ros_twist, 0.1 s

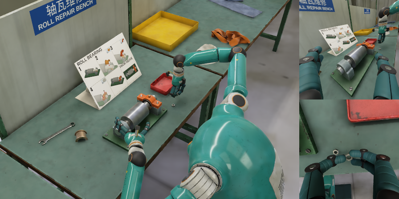R 387 -472 52, 0 0 -100, -24 -97 0, 8, tips 0 -15 129, 12 9 131, -12 11 131. L 458 -25 194, 50 -87 -7, -85 -47 -23, 126, tips 0 75 145, 12 -74 147, -12 -74 147. Base. Camera -19 957 1258, 28 -71 -65, -92 -39 2

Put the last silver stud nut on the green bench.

right_twist: {linear: {x: -0.020, y: -0.036, z: -0.138}, angular: {x: -0.01, y: -0.02, z: -0.36}}
right_gripper: {position: 0.000}
right_thumb: {thumb_x: 0.000, thumb_y: 0.000, thumb_z: 0.000}
right_index: {index_x: 0.000, index_y: 0.000, index_z: 0.000}
right_middle: {middle_x: 0.000, middle_y: 0.000, middle_z: 0.000}
left_twist: {linear: {x: 0.000, y: 0.000, z: 0.000}, angular: {x: 0.00, y: 0.00, z: 0.00}}
left_gripper: {position: 0.126}
left_thumb: {thumb_x: 0.000, thumb_y: 0.000, thumb_z: 0.000}
left_index: {index_x: 0.000, index_y: 0.000, index_z: 0.000}
left_middle: {middle_x: 0.000, middle_y: 0.000, middle_z: 0.000}
cmd_vel: {linear: {x: 0.000, y: 0.000}, angular: {z: 0.00}}
